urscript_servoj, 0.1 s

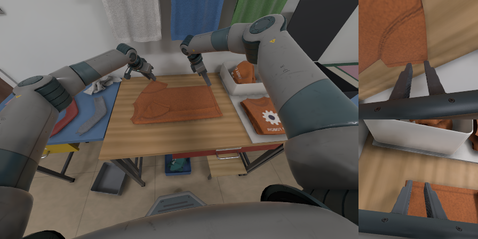R joints 100 15 -126 58 -87 89 -48, 765 -305 51, -3 -53 -85, -100 5 1, 28. L joints 82 18 -84 63 74 -56 14, 868 45 50, 46 -31 -83, 56 83 0, 28. Torso joints 599. Base. Camera 131 -12 537, 60 -10 -79, -17 -99 0
servoj([1.7421, 0.2619, -2.2009, 1.0106, -1.5249, 1.5483, -0.8325]) # right
rq_move(199) # right
servoj([1.4286, 0.3130, -1.4733, 1.1063, 1.2939, -0.9786, 0.2384]) # left
rq_move(199) # left
set_torso([0.599])
set_base([0.000, 0.000, 0.0000])

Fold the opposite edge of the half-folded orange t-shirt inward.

servoj([1.7108, 0.2336, -2.2094, 0.9499, -1.5391, 1.5406, -0.8496]) # right
servoj([1.4081, 0.2834, -1.4656, 1.0414, 1.2917, -0.9395, 0.2006]) # left
set_base([0.000, 0.000, 0.0002])
